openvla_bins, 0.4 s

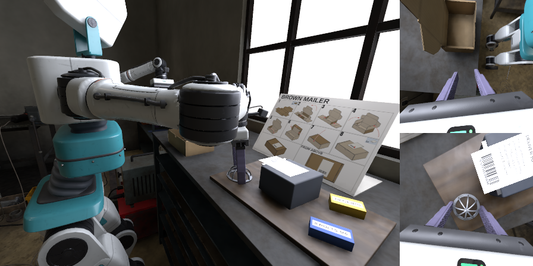R 132 134 613, 11 96 27, -5 28 -96, 81. L -192 -138 1042, 14 99 1, -77 11 -63, 50. Base. Camera 324, 1 -96 -28

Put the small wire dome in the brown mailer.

128 66 111 128 127 128 152 128 128 128 128 128 128 99 128 128 128
